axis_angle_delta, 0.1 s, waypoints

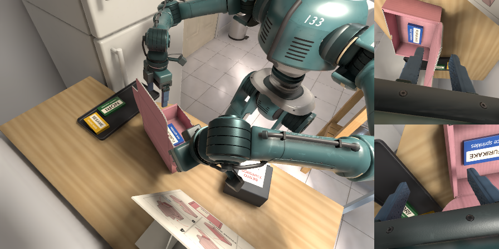R 483 -174 119, 8 2 -100, -2 100 2, 91. L 567 127 215, -1 -49 -87, 100 -2 1, 40. Base. Camera 728 333 647, -39 -50 -78, -83 56 6

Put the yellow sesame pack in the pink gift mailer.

right position: 1.3 -6.2 -0.7; rotation: -0.26 -0.60 0.75 0.5; gripper: 10.4
left position: 0.0 0.0 0.0; rotation: 0.00 -0.05 1.00 0.6
base: 0.0 0.0 0.0
